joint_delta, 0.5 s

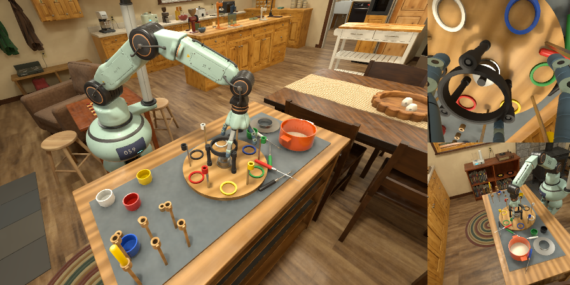R joints -29 45 67 -5 67 37, 519 294 135, -7 -6 -100, 99 -10 -6, 142, tips 0 -81 146, 70 41 147, -70 41 147. Torso joints 284. Base. Camera 973 -177 639, -62 49 -61, 65 75 -6

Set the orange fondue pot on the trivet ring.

R502488480501532495500t500499500i500500500m500500500 B500500500
